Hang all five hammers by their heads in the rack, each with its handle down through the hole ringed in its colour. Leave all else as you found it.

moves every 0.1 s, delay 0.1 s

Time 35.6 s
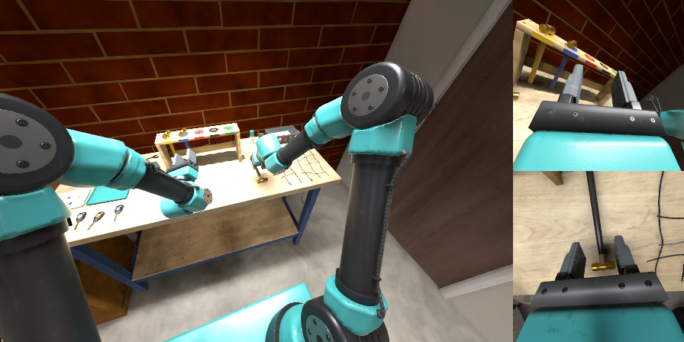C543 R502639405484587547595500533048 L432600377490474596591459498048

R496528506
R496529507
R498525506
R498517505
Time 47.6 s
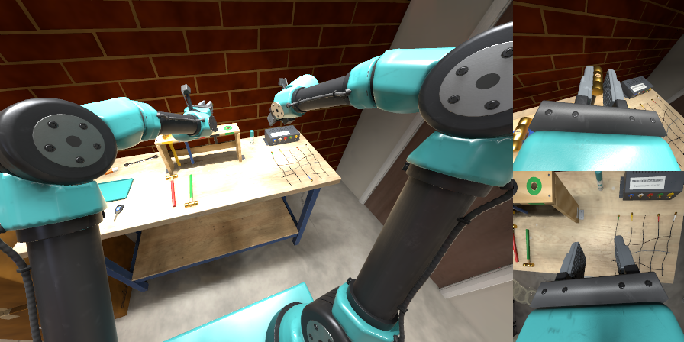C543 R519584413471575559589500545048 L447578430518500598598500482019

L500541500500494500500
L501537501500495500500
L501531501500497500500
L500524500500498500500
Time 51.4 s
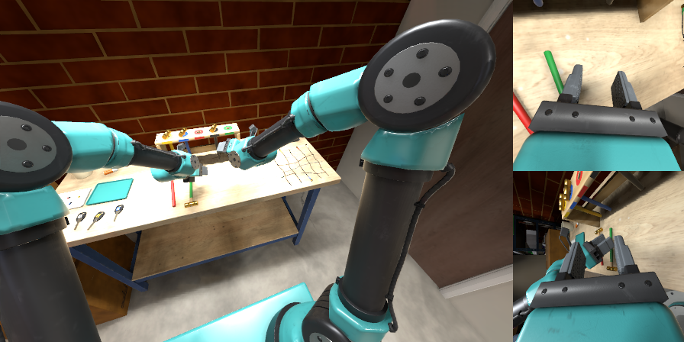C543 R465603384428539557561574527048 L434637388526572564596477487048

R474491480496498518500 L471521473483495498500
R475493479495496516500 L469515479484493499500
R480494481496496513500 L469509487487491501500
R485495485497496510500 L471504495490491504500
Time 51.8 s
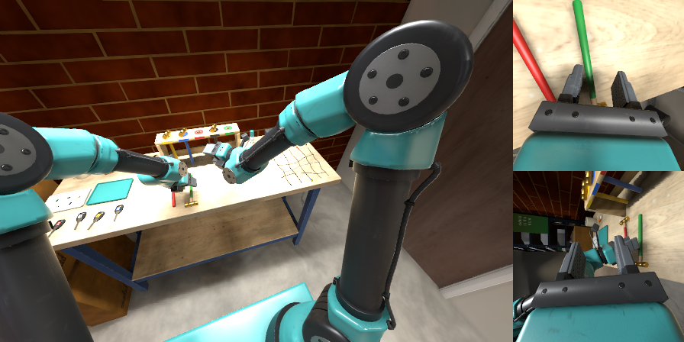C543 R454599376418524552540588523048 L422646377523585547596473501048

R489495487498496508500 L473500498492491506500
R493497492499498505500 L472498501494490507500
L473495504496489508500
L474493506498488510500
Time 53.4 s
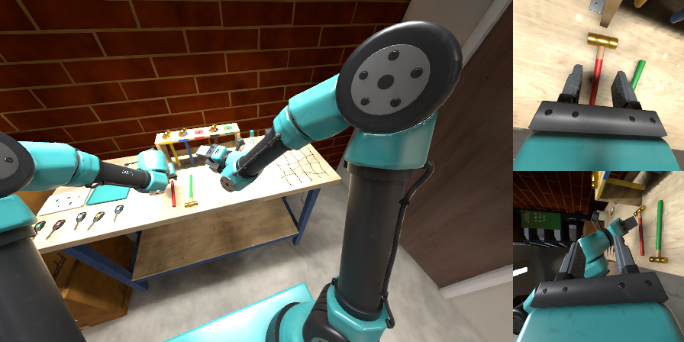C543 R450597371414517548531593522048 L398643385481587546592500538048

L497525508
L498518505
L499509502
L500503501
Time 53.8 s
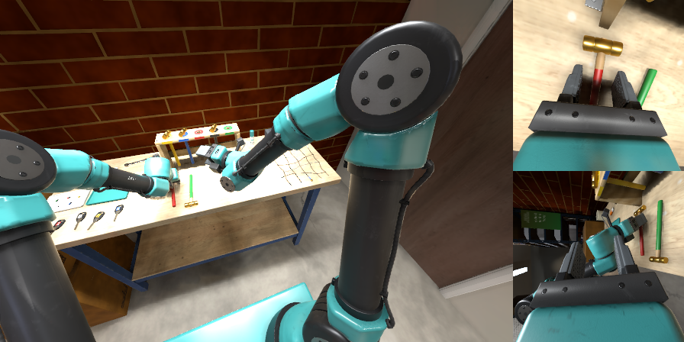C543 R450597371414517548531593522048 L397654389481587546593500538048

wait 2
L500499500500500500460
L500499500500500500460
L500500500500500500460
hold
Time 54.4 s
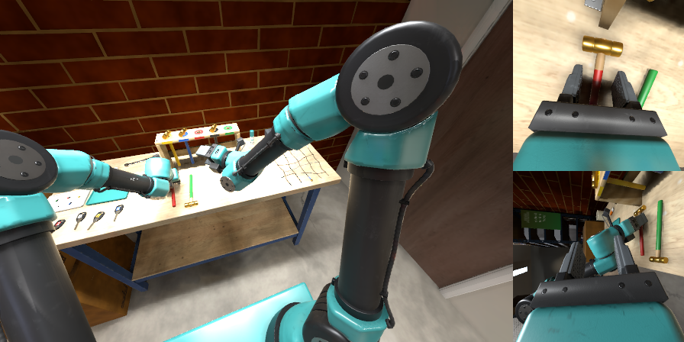C543 R450597371414517548531593522048 L397654389481587546593500538048

hold
L500500500500500500460
hold
hold
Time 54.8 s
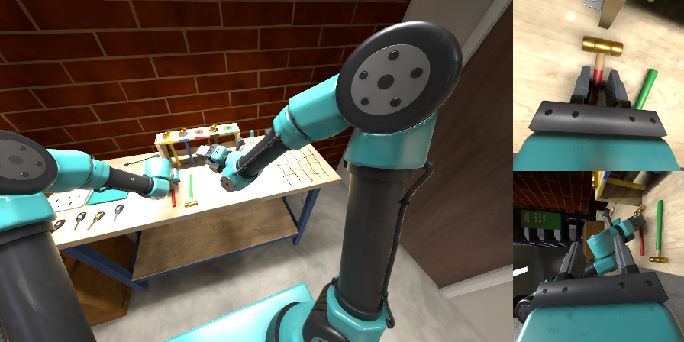C543 R450597371414517548531593522048 L397654389481587546593500538023

hold
hold
R499500500 L500499499
R495501503 L501491497
R490502506 L501481494500501500500
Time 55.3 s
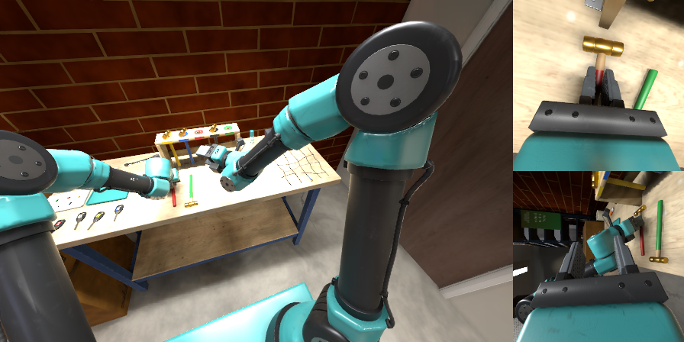C543 R450597371414517548531593522048 L397654389481587546593500538013

R488503507 L500470489498503500500
R488502506 L498464484496505499500
R493501504 L497467482495508499500
L495475481493511498500
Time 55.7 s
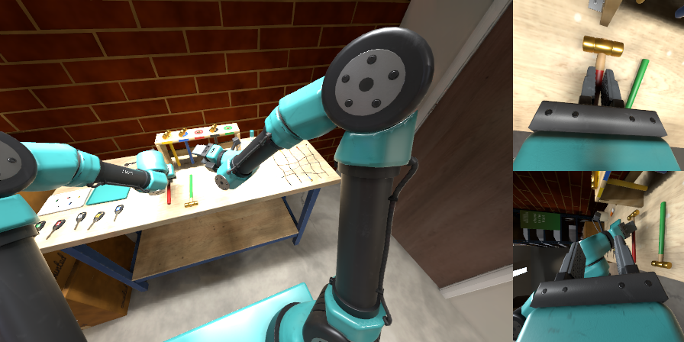C543 R446598374414517548531593522048 L397643384484588545594500534013

L499480481494512497500
L505483481496514495500
L512484482498515494500
L517484485500516493500
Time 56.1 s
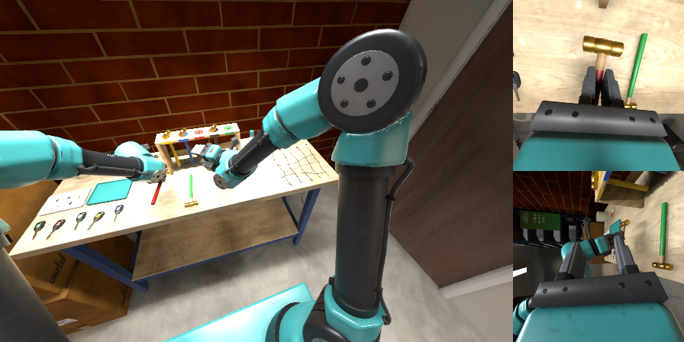C543 R445598374414517548531593522048 L396633376496592540599498516013

L521483487503516492500
L524483489505516492500
L526482491507515493500
L527480493509514493500
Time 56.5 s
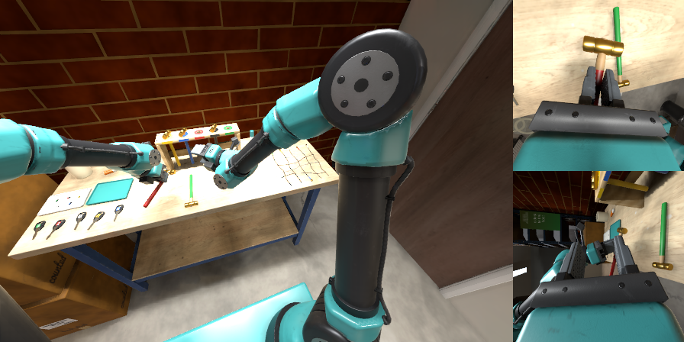C543 R445598374414517548531593522048 L405626370515590542599487493013

L528478495510513493500
L528476497512513493500
L528476499513512494500
L528473500514511495500
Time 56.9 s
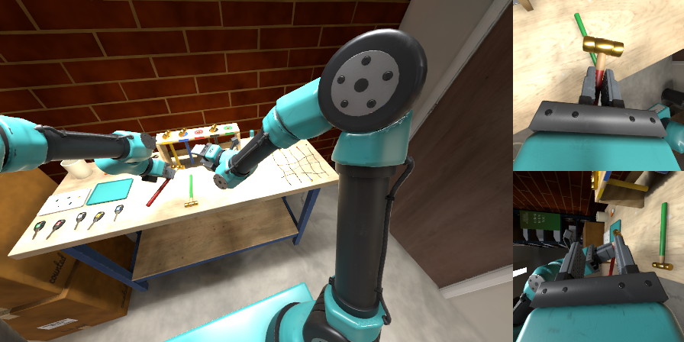C543 R445598374414517548531593522048 L416618367532581550594480471013

L527474501514510495500
L522476501513508496500
L515482501509505497500
L507490501505502499500
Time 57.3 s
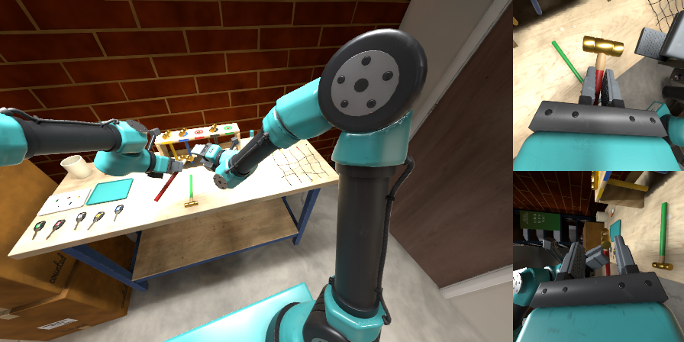C543 R445598374414517548531593522048 L428607368545567559587482455013

hold
hold
R491502504500499499500 L500500500500500499500
R482503509
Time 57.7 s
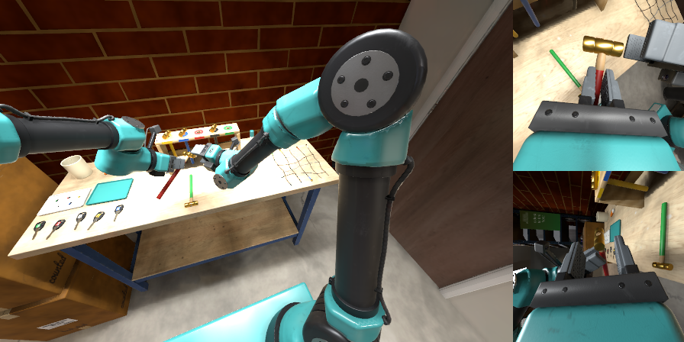C543 R445598374414517548531593522048 L429605368546564561586483452013

R480504510
R485503508
R491502505
hold
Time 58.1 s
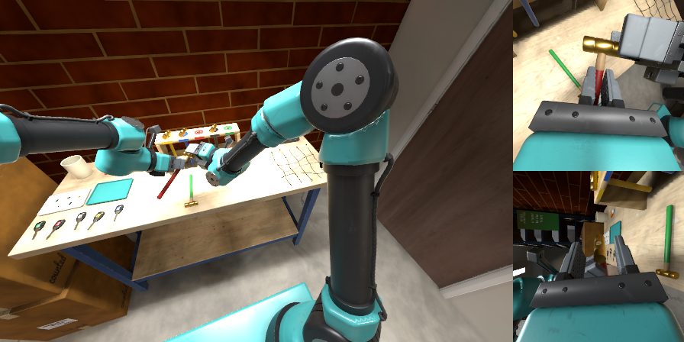C543 R438600378414518547531592522048 L429605368547564561586482452013

hold
hold
R500500500500500500460
R500500500500500500460
R500500500500500500460
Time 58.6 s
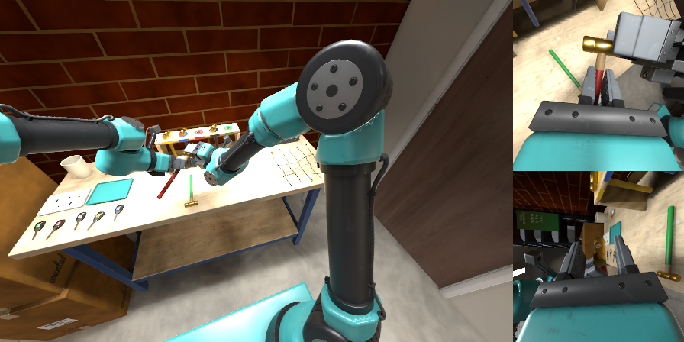C543 R437600378414518547531592522044 L429605368547564561586482452013

R500500500500500500465
hold
hold
hold
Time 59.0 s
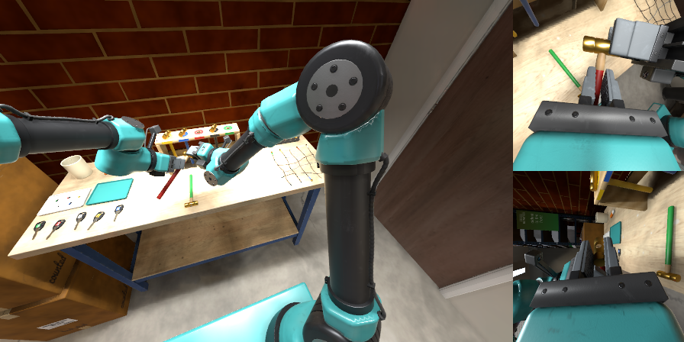C543 R437600378414518547531592522019 L429605368547564561586482452013

hold
L500500500500500500535
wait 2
R500499500
hold
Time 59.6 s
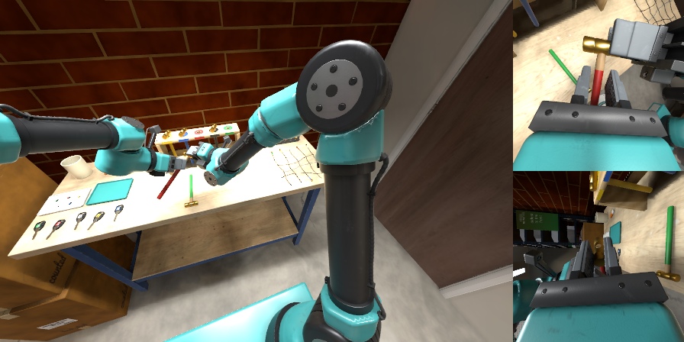C543 R437600378414518547532592522019 L429605368547564561586482452027

hold
hold
hold
L498494498
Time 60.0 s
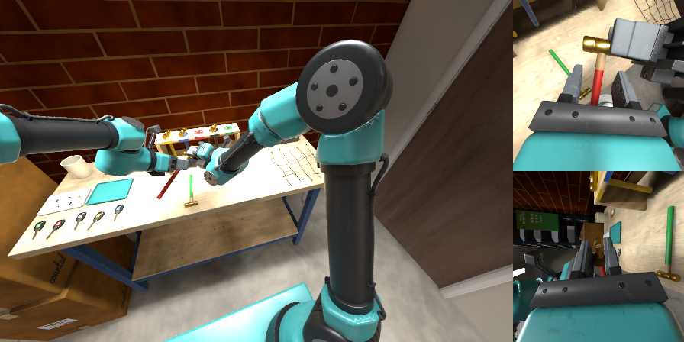C543 R437600378414518547532592522019 L429605368547564561586482452048

L494485494
R500496502502500499500 L486479492500498501500
R500489506506500497500 L475477494499492503500
R501482509511501494500 L468480497497487504500
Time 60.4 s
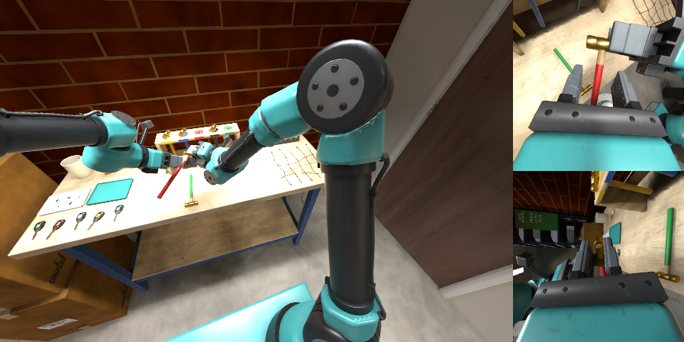C543 R437599379414518548533591525019 L425598365544565562588483455048

R501477512515501493500 L466486500497485504500
R500475514516501492500 L465490502497483505500
R501474514516501492500 L464490502497482505500
R501474513516501492500 L464490502498482505500
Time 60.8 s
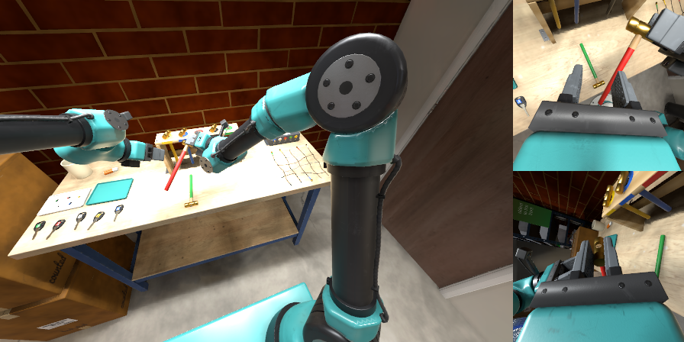C543 R437589384417517553543579543019 L410592365525570567596488477048

R501475514516501492500 L464491502498483505500
R501474514517501492500 L465490502498483505500
R501474514517502492500 L465490502497483505500
R500474514516502492500 L468490502497484505500
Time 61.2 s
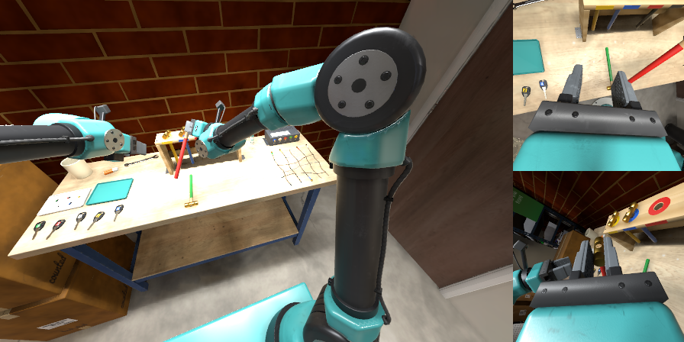C543 R437580390419514557551563558019 L397588366506573568600493498048

R500474514516501492500 L472492501498486505500
R501473514517501492500 L481494501499490503500
R501473514517501492500
R501474513516501492500
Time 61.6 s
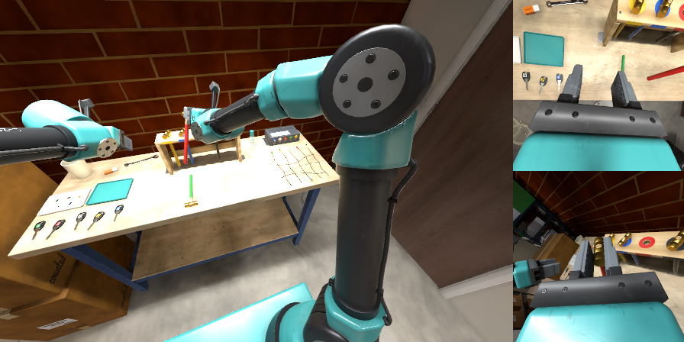C543 R438567397422508561560537571019 L385584367488576564598500519048

R501474513516501492500
R499475517516501492500
R497475523516501492500
R493479532513501494500
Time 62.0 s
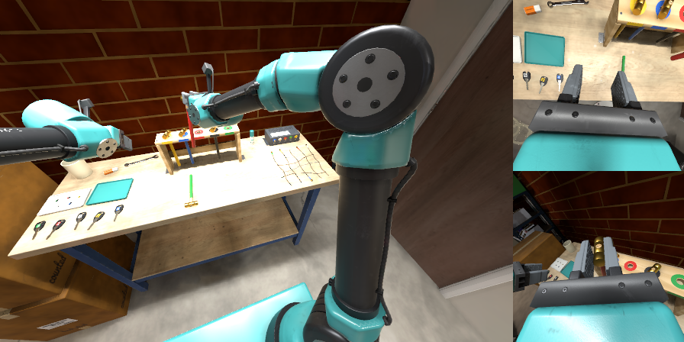C543 R438557402423503563563514576019 L385584367488575564598500519048

R488486542508501497500
R486494543
R488497537501500500500
R493499524
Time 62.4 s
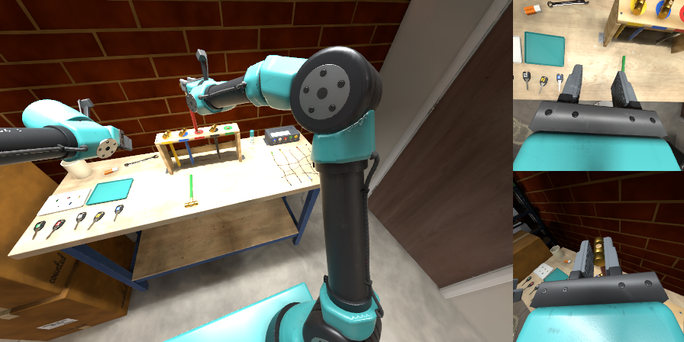C543 R433551419423500564564501577019 L385584367488575564598500519048

R496500511
hold
hold
hold
R501505501
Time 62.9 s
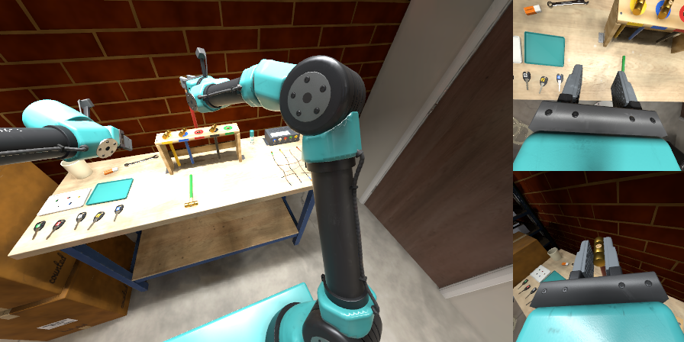C543 R431550425423500564564500577019 L385584367488575564598500519048

R503510503500501500500
R502513503
R501513501
R500513500
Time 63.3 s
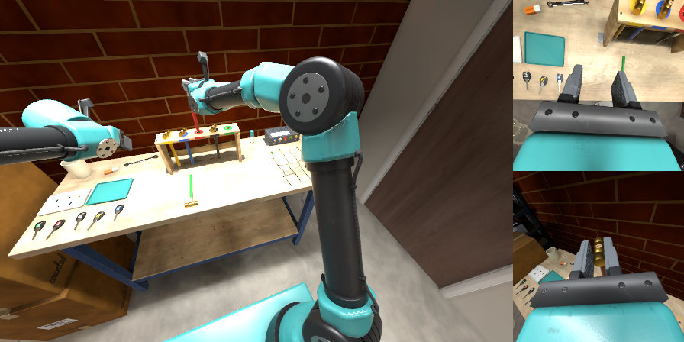C543 R432554426424500565565500576019 L385584367488575564598500519048

R500511499
R500506500
R500502500
hold
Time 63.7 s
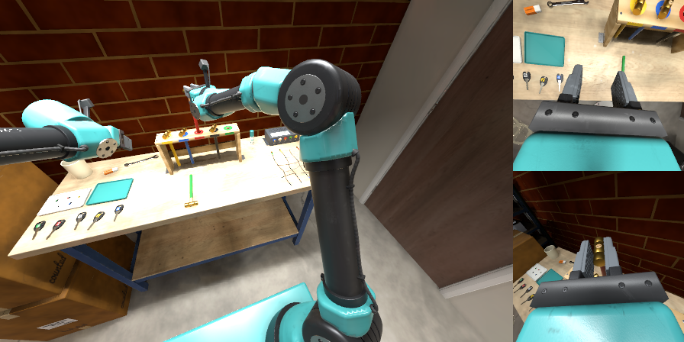C543 R432558426424500565565500576019 L385584367488575564598500519048

hold
R500511500500502500500
R500523500500504500500
R499533500500505500500
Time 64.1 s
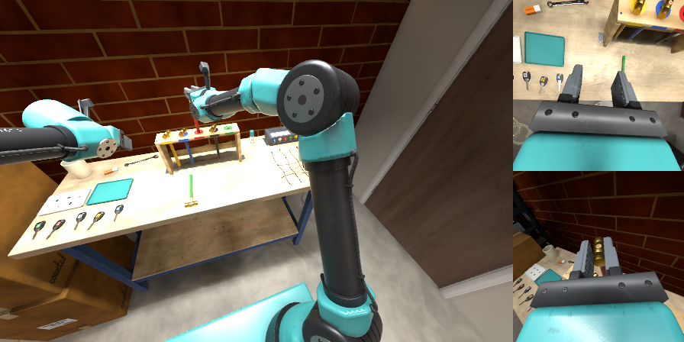C543 R432560426425500566566500575019 L385584367488575564598500519048

R499537500500506500500
R499542500500507500500
R500541500500507500500
R499542500500507500500
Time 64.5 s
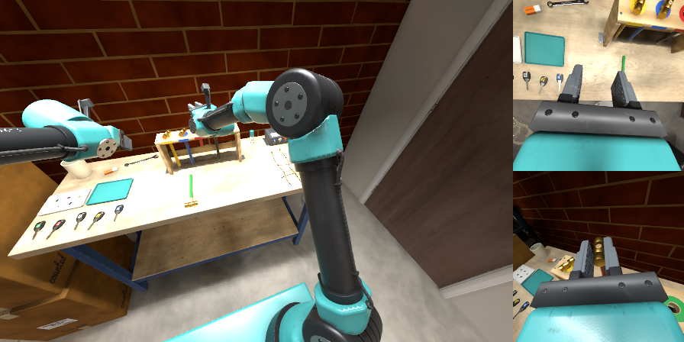C543 R432578426432500573573500568019 L385584367488575564598500519048

R499541500500507500500
R499538500500505500500
R500532500500503500500
R500523500500502500500
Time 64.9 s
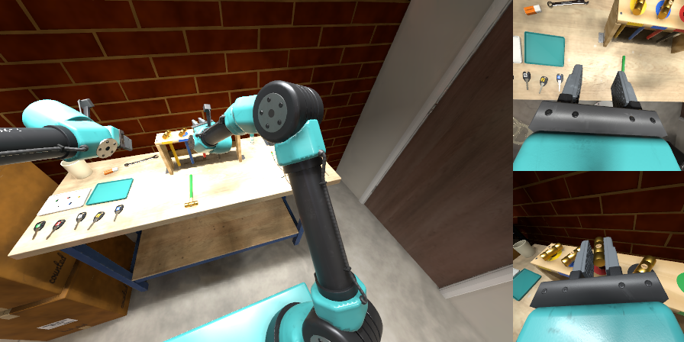C543 R431595426438500579579500562019 L385584367488575564598500519048

R500516500
R500509500
R500503500
hold
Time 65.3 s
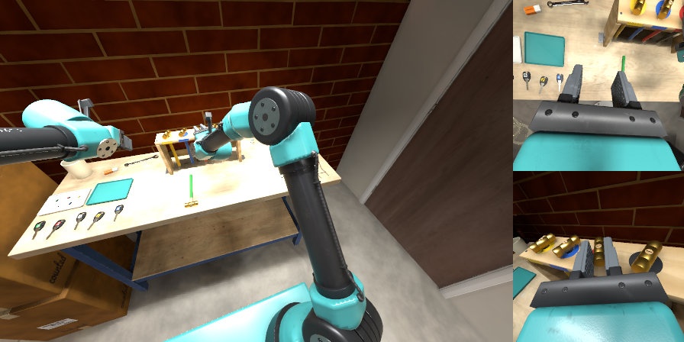C543 R431601426439500579579500561019 L385584367488575564598500519048

hold
R500500500500500500514
hold
hold
hold
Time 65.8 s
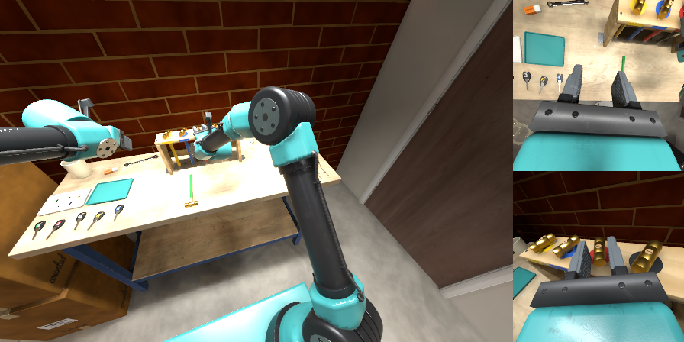C543 R431601426439500579579500561029 L385584367488575564598500519048

R503499497
R507497491
R510495487
R511496485
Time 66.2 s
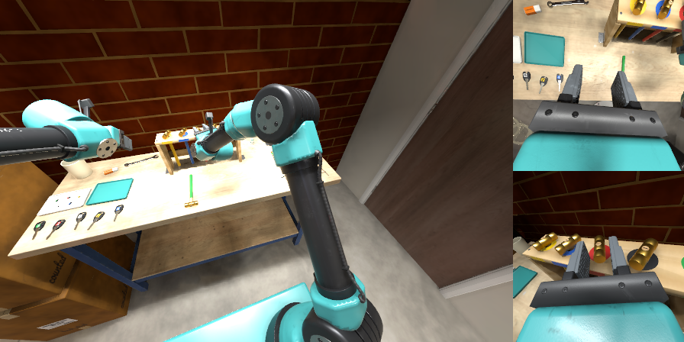C543 R434600423439500579579500561033 L385584367488575564598500519048

R509497489
R504499495
hold
hold
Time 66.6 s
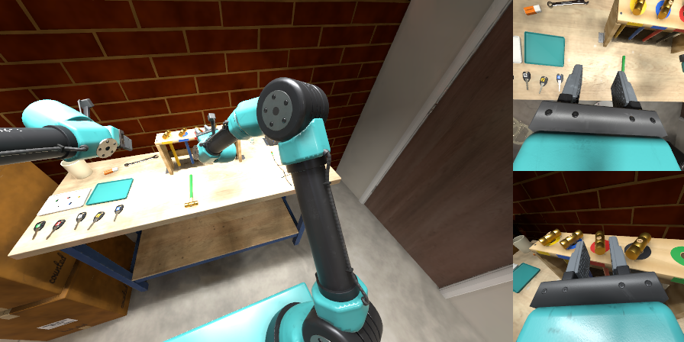C543 R436599419439500579579500561033 L385584367488575564598500519048

hold
R506497490500500500514
R512495480498499500500
R510501472494497498500
R503512469489495496500
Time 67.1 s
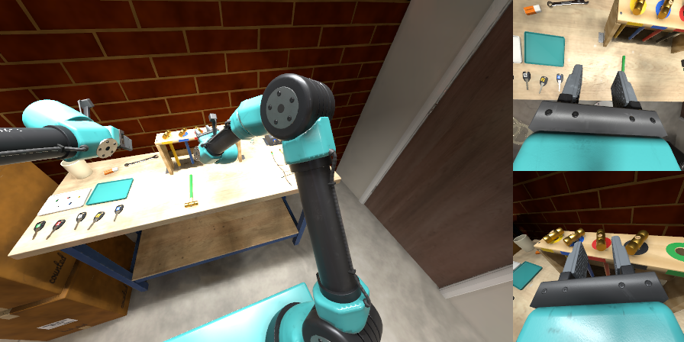C543 R438598416439500579579500561040 L385584367488575564598500519048

R495520471486493496500
R489525477484492496500
R485527481484492495500
R485527481484492495500
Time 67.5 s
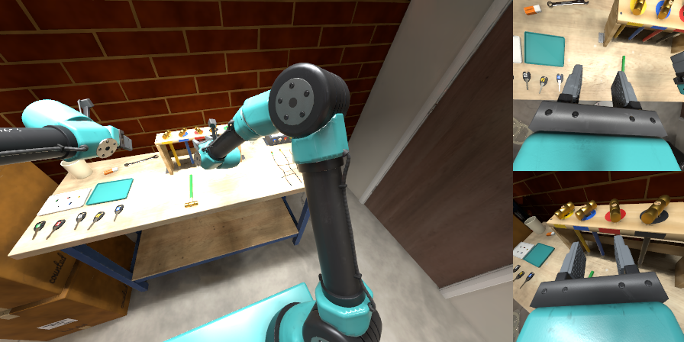C543 R438606403432519571573509567047 L385584367488575564598500519048

R486527481484492495500
R488527480484492494500
R491527478485493493500
R494527476485494492500
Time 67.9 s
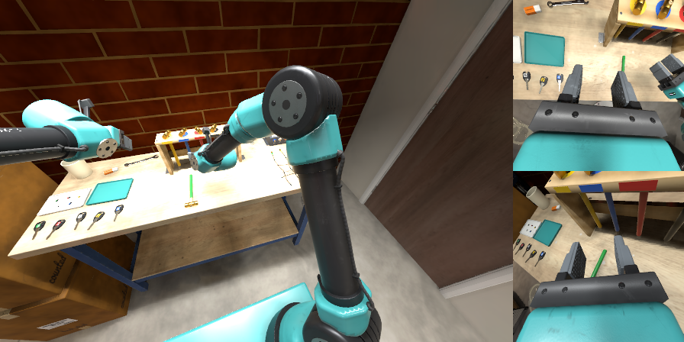C543 R432617395427540556566520572047 L385584367488575564598500519048

R497526475485495491500
R499526474485495490500
R501525474485495489500
R503525473485496489500
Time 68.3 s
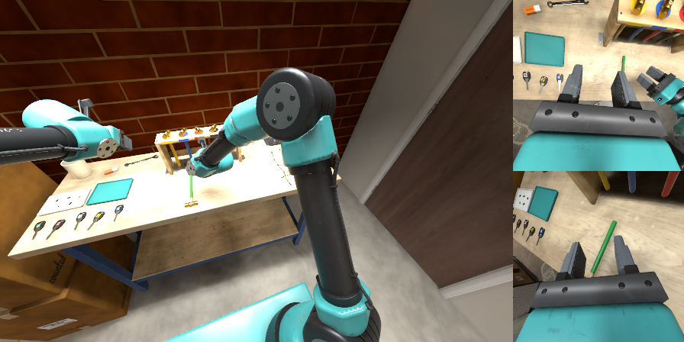C543 R430629384430560539564528572047 L385584367488575564598500519048

R504524472485497489500
R504523471485498489500
R504520471486499489500
R503518472486501489500
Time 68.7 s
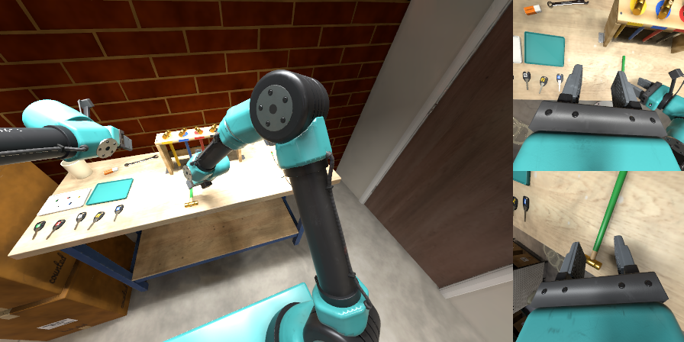C543 R432639372440577520565533568047 L385584367488575564598500519048

R503515478488504488500
R503511486490506487500
R503507493494507486500
R501504499498509485500
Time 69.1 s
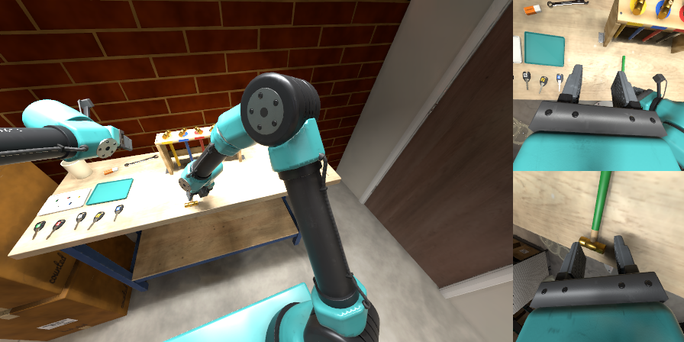C543 R433646362455589508574532559047 L385584367488575564598500519048

R500501503502511486500
R497498507506512488500
R495495509509512491500
R492492510512512494500
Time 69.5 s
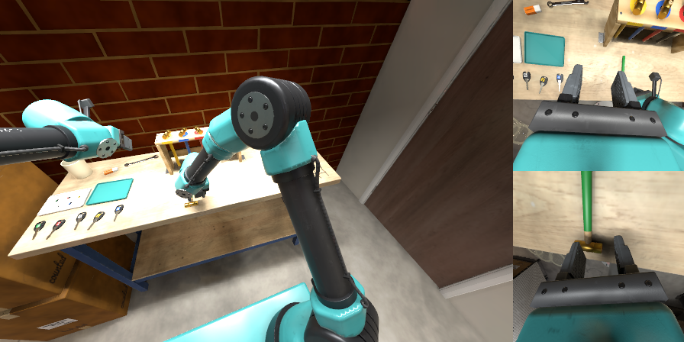C543 R433646363476596515587514547047 L385584367488575564598500519048

R488489510515511497500
R485487509515509499500
R485487507514507502500
R486488506512505504500
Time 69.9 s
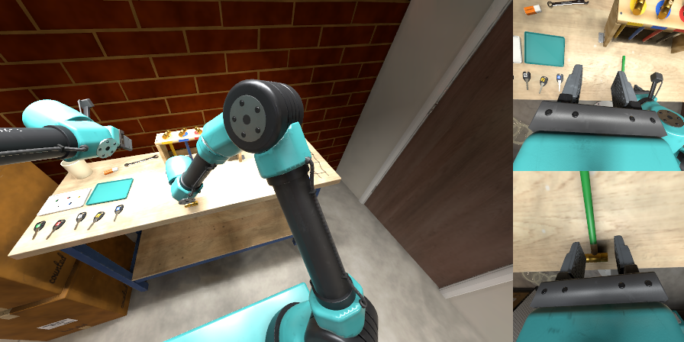C543 R429642367486592537594501534047 L385584367488575564598500519048

R491493503507503503500
R496498501503501501500
hold
hold
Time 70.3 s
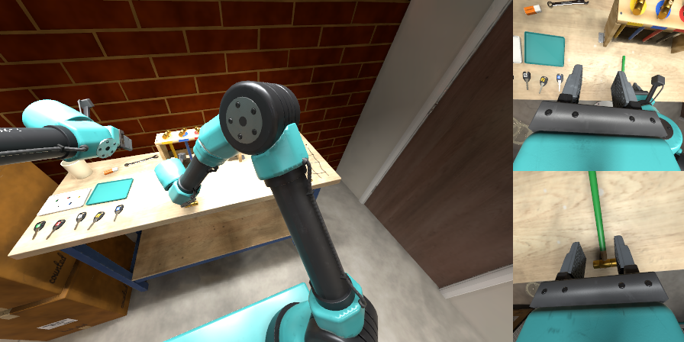C543 R424639369485587548596500529047 L385584367488575564598500519048

R500509504
R500520509
R499527511
R498528510
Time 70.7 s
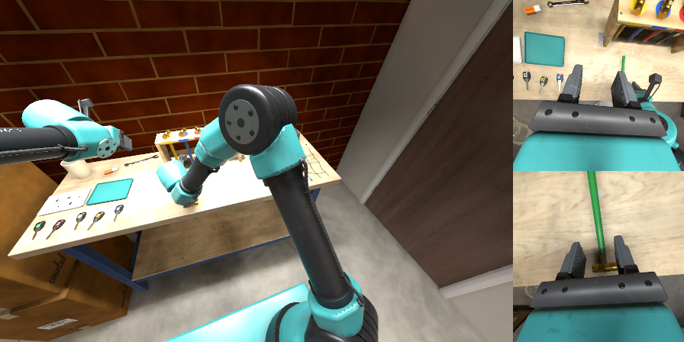C543 R424643371485587548596500529047 L385584367488575564598500519048

R498524508
R498516505
R499508502
R500503501
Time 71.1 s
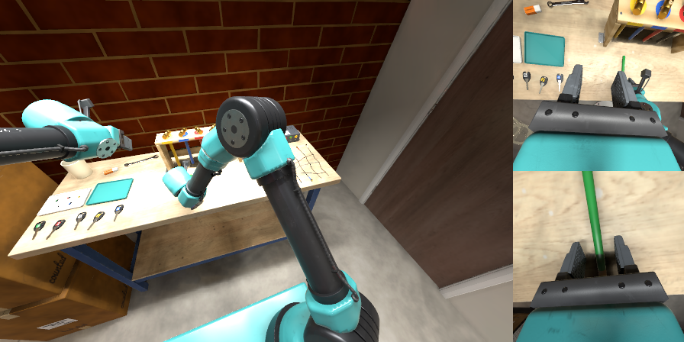C543 R424652374485587548596500529047 L385584367488575564598500519048

hold
hold
R500500500500500500460
R500500500500500500460
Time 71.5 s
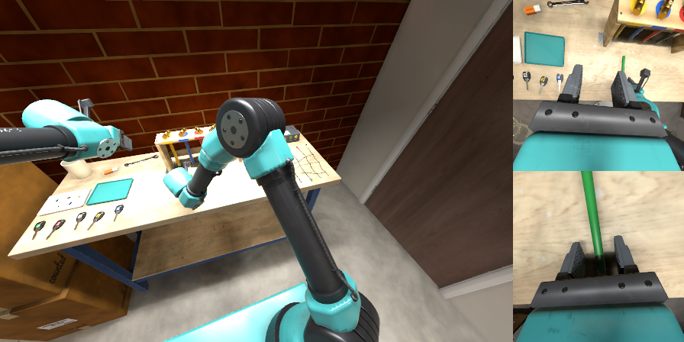C543 R424654374485587548596500529047 L385584367488575564598500519048

R500500500500500500460
R500500500500500500466
hold
hold
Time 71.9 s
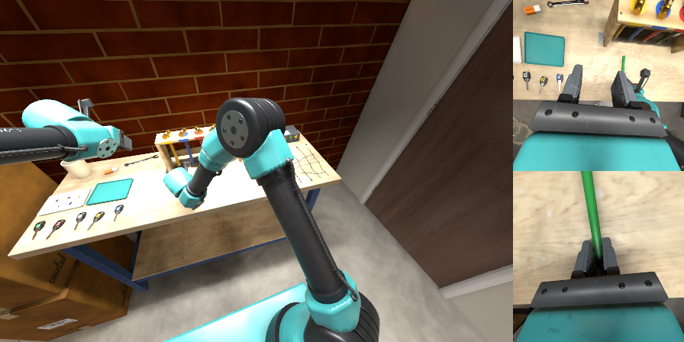C543 R424654374485587548596500529013 L385584367488575564598500519048

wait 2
R500499499
R501492497
R503482495
R508472492
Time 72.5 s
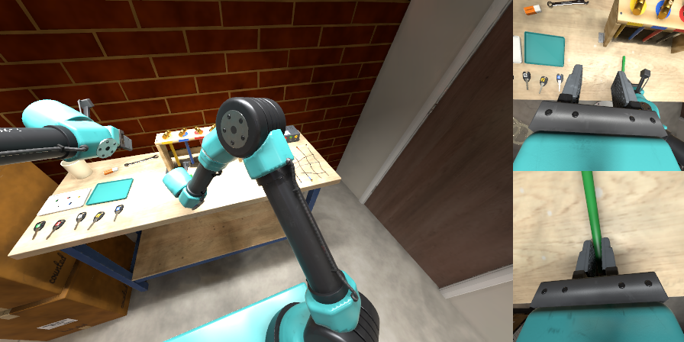C543 R424652374485586548596500529013 L385584367488575564598500519048

R514471491
R515494497
R512521505
R505529508
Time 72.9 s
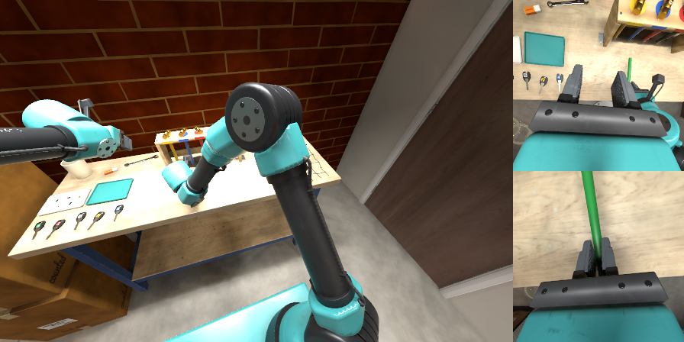C543 R428644371485586548596500529013 L385584367488575565598500519048

R501521506
R499511503
R500503501 L500500500
hold
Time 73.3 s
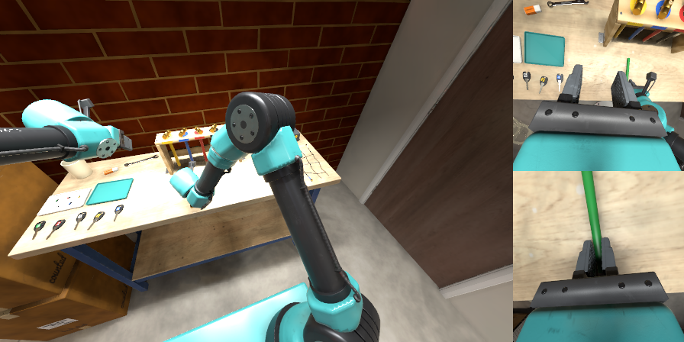C543 R430653374485586548596500529013 L385584367488575564598500519048

hold
R500500500500500500517
hold
hold
hold
